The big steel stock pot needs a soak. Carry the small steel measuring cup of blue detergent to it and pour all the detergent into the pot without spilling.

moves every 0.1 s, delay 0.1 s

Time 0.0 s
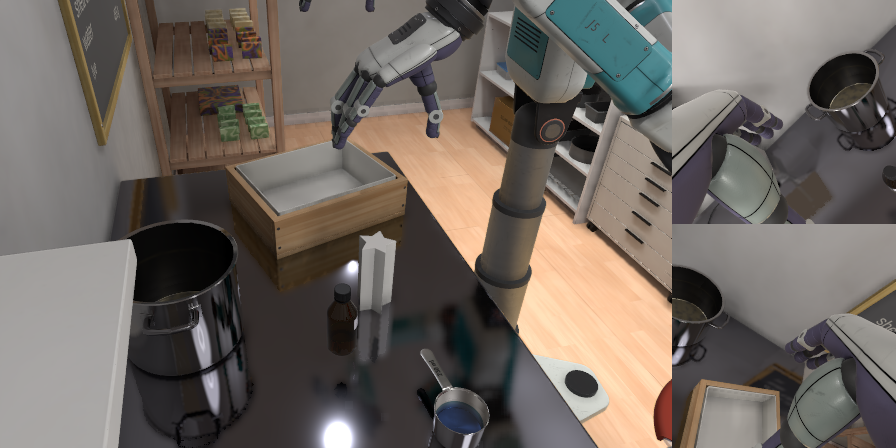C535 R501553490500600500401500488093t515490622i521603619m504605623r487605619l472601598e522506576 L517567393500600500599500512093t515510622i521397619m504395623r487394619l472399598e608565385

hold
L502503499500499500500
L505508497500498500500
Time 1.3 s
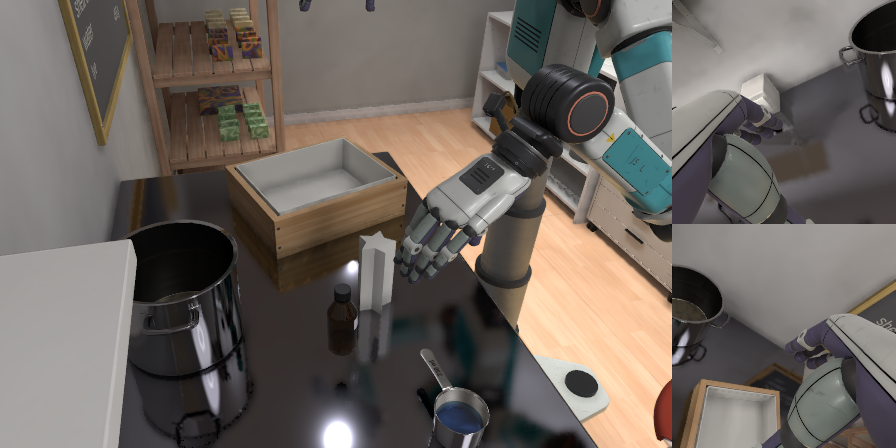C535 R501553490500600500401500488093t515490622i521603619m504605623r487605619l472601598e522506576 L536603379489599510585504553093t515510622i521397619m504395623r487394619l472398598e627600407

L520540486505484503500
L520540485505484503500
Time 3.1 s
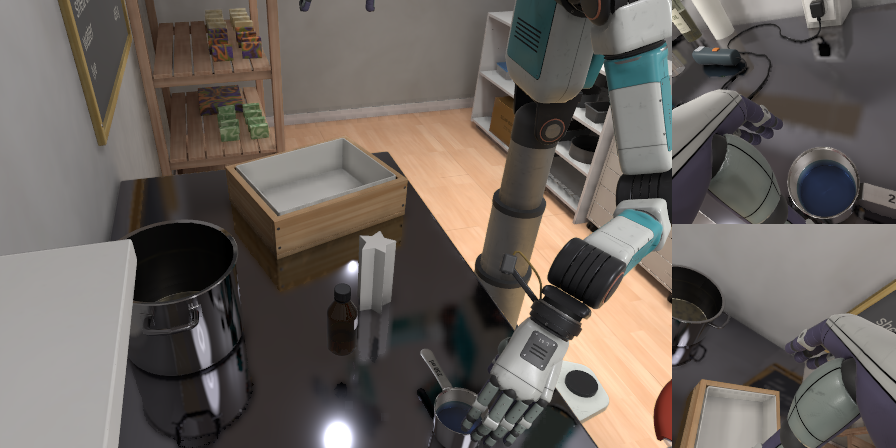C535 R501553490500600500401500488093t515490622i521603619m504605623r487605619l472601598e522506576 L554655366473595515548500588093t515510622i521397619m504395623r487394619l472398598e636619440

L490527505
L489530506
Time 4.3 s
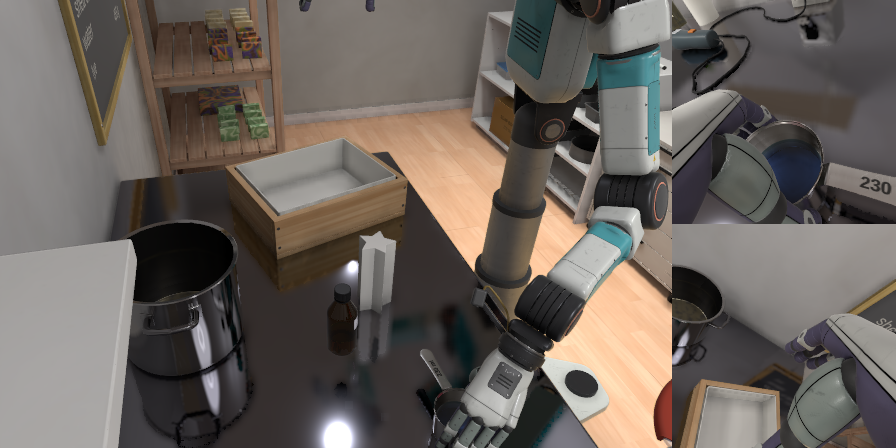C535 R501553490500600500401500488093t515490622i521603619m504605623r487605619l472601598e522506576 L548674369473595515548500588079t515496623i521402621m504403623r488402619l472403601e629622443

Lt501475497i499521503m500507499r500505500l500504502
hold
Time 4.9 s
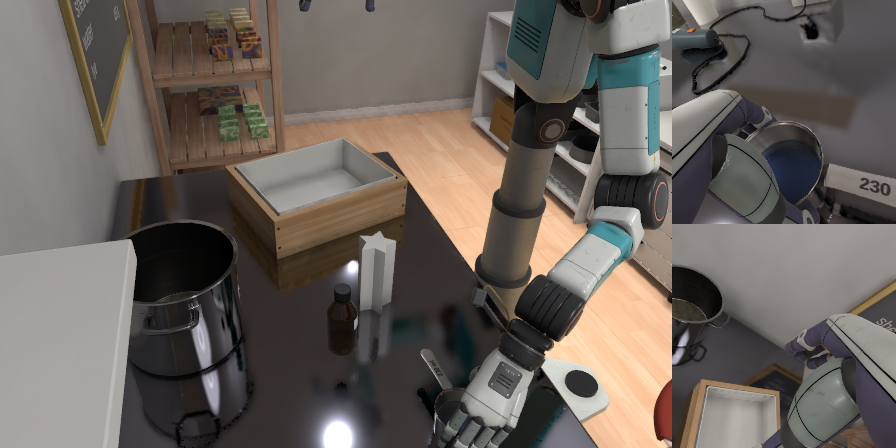C535 R501553490500600500401500488093t515490622i521603619m504605623r487605619l472601598e522506576 L548673369473595515548499588072t514496623i521406621m504412623r488407619l472408603e629622443

L493470503
L486463506
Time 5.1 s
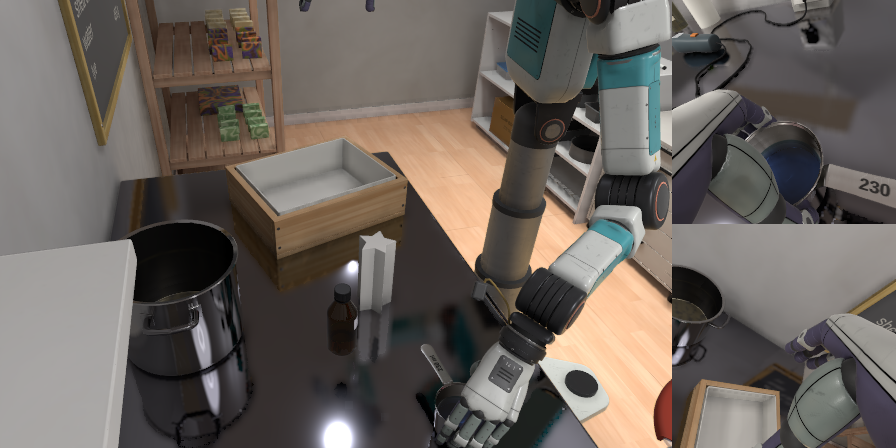C535 R501553490500600500401500488093t515490622i521603619m504605623r487605619l472601598e522506576 L548669370473595515548500588072t514496622i521405621m504412623r488407619l472408603e629622443

L478459509500502500500
L471459513500504500500
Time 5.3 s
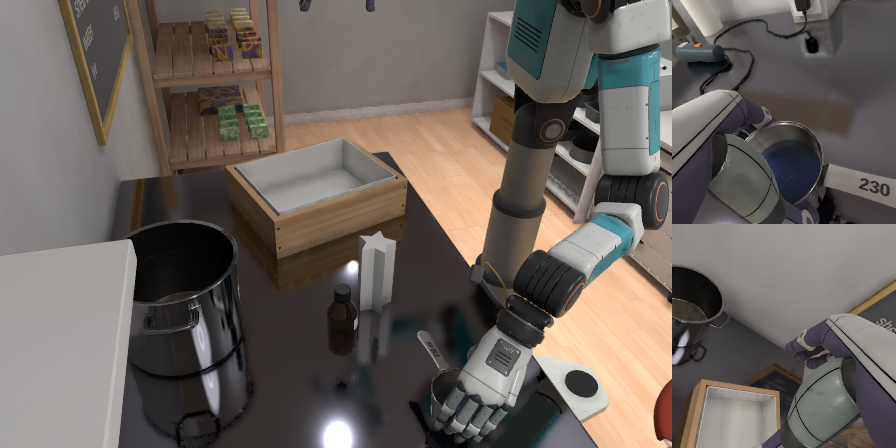C535 R501553490500600500401500488093t515490622i521603619m504605623r487605619l472601598e522506576 L545661371473595515547500588072t514495622i521405621m504412623r488407619l472408603e628622443

L465460515500505500500
L462464517500506500500
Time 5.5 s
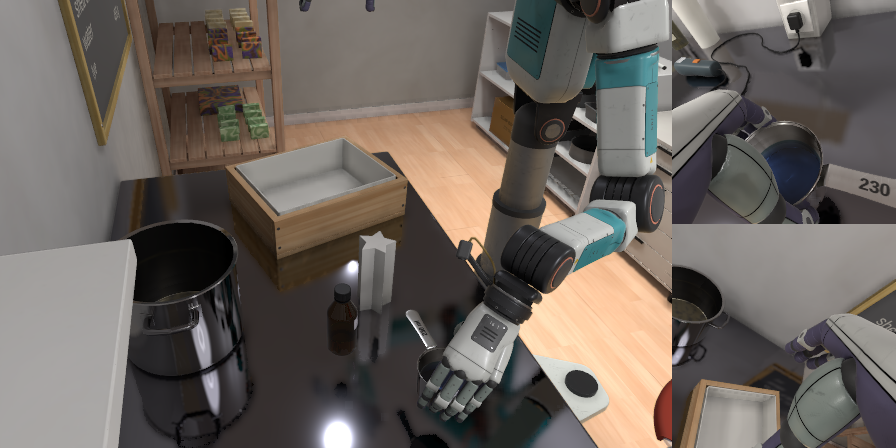C535 R501553490500600500401500488093t515490622i521603619m504605623r487605619l472601598e522506576 L536650374474595516551500586072t514495622i521405621m504412623r488407619l472408603e622621439

L460467518500508500500
L458470519500508500500
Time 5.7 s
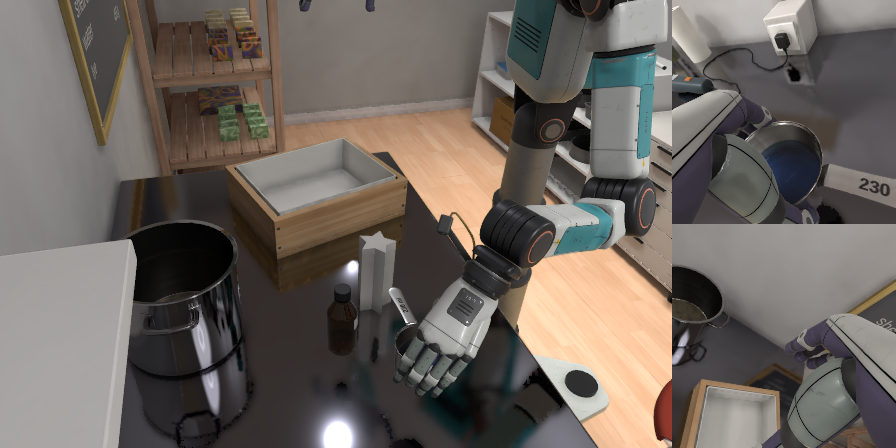C535 R501553490500600500401500488093t515490622i521603619m504605623r487605619l472601598e522506576 L530644377474595516554500584072t514495622i521405621m504412623r488407619l472408603e619621437

L456472519500508501500
L455475520500509501500t504473498i499515502
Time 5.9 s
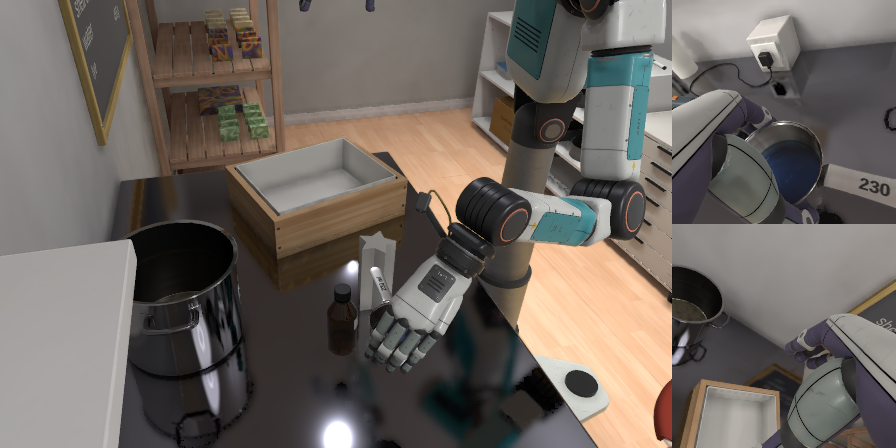C535 R501553490500600500401500488093t515490622i521603619m504605623r487605619l472601598e522506576 L520637381475595518559500581072t514495622i521405621m504412623r488407619l472408603e612620434

L454477520500509500500
L454479521501509500500
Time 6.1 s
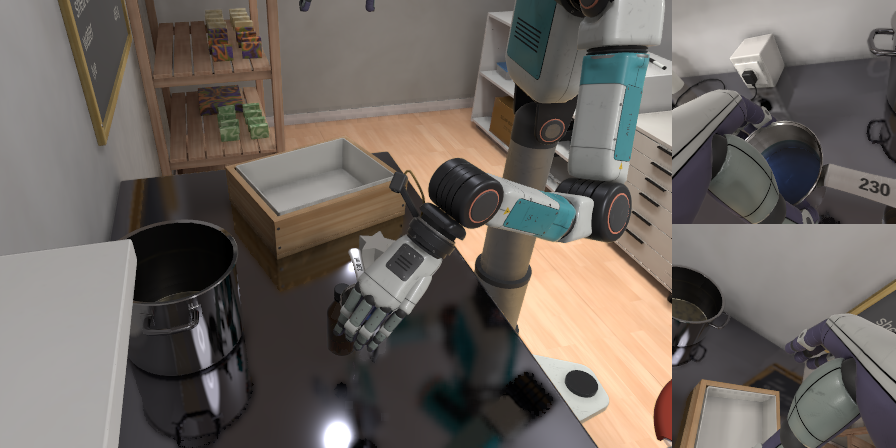C535 R501553490500600500401500488093t515490622i521603619m504605623r487605619l472601598e522506576 L510632385476595519564500577072t514496623i521405621m504412623r488407619l472408603e605619431

L453481521501510500500
L452484522500509501500
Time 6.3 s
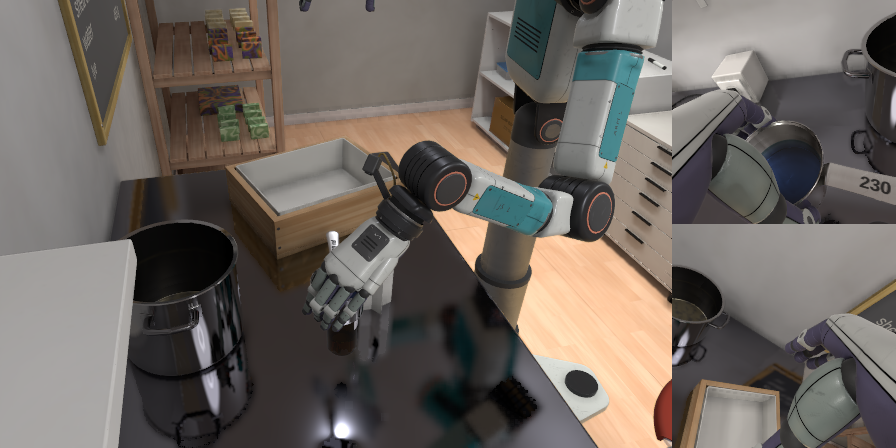C535 R501553490500600500401500488093t515490622i521603619m504605623r487605619l472601598e522506576 L500627390478595522569500572073t515496623i521405621m504412623r488407619l472408603e596616429

L452487522500508501500
L451490522500508500500
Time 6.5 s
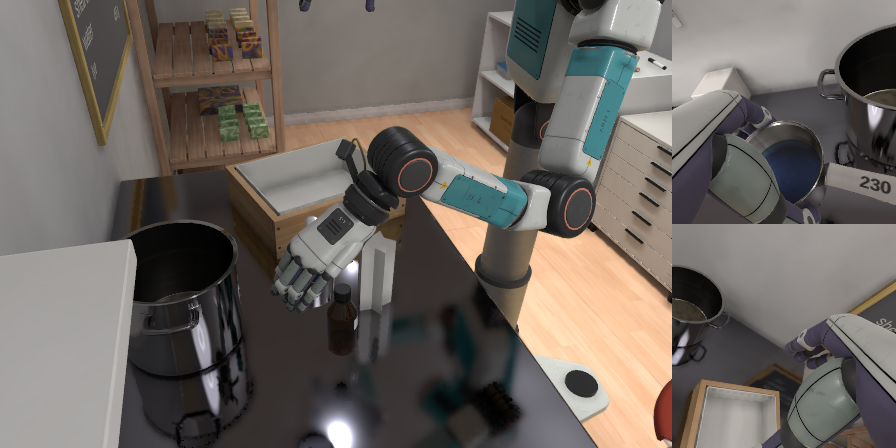C535 R501553490500600500401500488093t515490622i521603619m504605623r487605619l472601598e522506576 L489624394480595523574500567073t516496623i521405621m504412623r488407619l472408603e587613428

L451492522500508500500
L452495522500507501500
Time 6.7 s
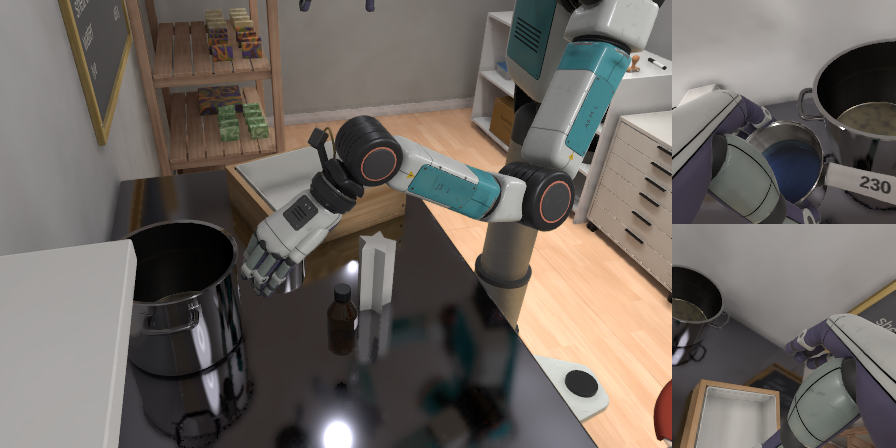C535 R501553490500600500401500488093t515490622i521603619m504605623r487605619l472601598e522506576 L478622399482595524579499562073t516496623i521405621m504412623r488407619l472408603e577609428

L456499521500506501500
L463501518500504501500t501473497i500514502
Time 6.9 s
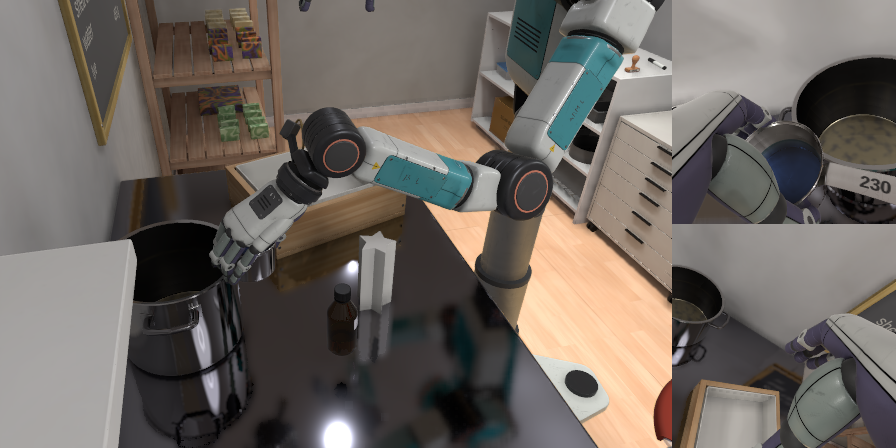C535 R501553490500600500401500488093t515490622i521603619m504605623r487605619l472601598e522506576 L467621404483595525582499557073t516496623i521405621m504412623r488407619l472408603e568605430

L470503514500503501500
L480503509
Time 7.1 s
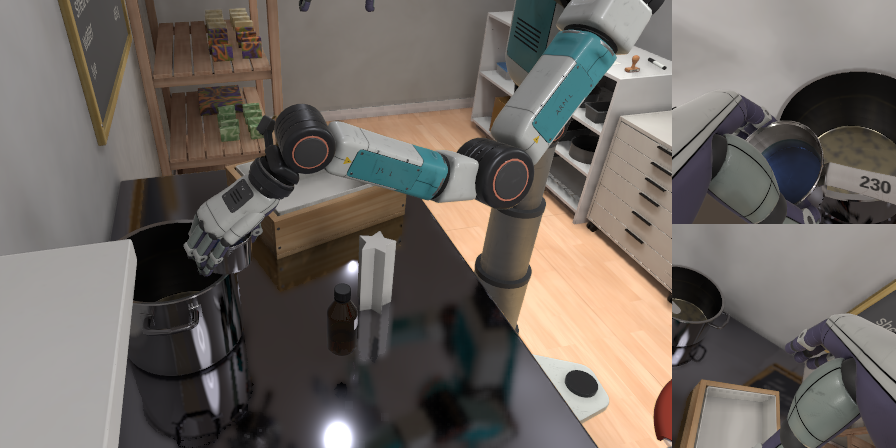C535 R501553490500600500401500488093t515490622i521603619m504605623r487605619l472601598e522506576 L458621408484595526584499554073t516495623i521405621m504412623r488407619l472408603e562601432

L488503507500501501500
L495501503
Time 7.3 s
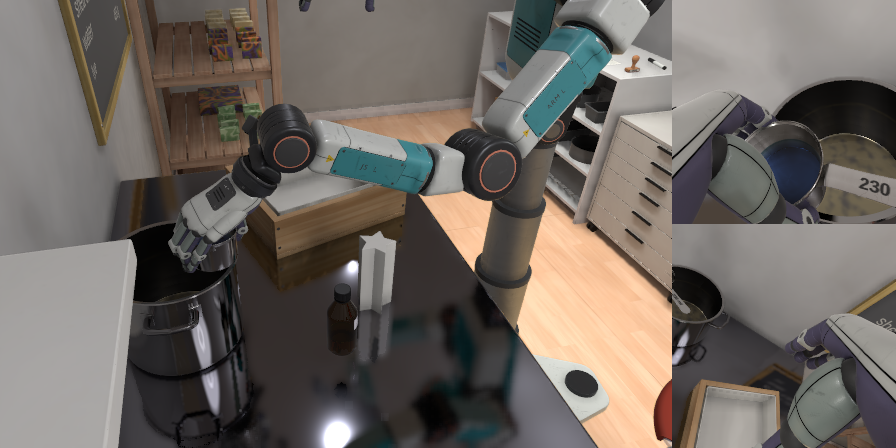C535 R501553490500600500401500488093t515490622i521603619m504605623r487605619l472601598e522506576 L453622410484595526585499553072t514495623i522405621m504411623r488407619l472408603e558599433

L499499501
hold
